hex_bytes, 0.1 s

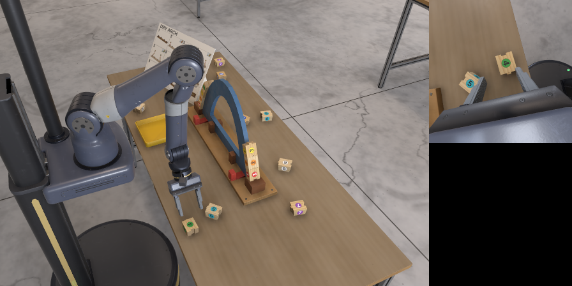R -78 1101 872, 21 87 -45, -90 -1 -43, 66. Base. Camera 1170, 0 67 74, 100 -1 0

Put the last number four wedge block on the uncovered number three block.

7FB7FC7FD8008008006627AD7947FF
